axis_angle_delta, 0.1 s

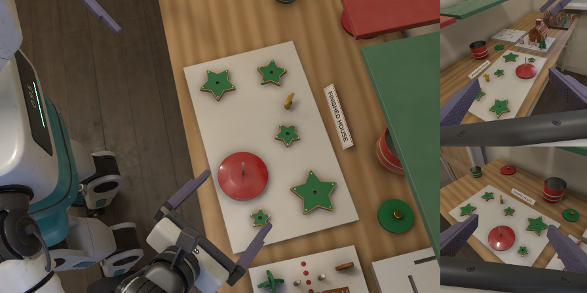R 428 -300 1153, 65 49 -58, 50 -85 -16, 128. L 388 151 1158, 42 -81 -40, -88 -47 4, 128. Base. Camera 370 -495 1964, 8 35 -93, 94 -33 -4

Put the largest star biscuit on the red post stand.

right position: 3.7 0.7 -1.9; rotation: 0.33 0.43 -0.84 5.4
left position: 0.0 0.0 0.0; rotation: -0.65 0.28 -0.71 0.1
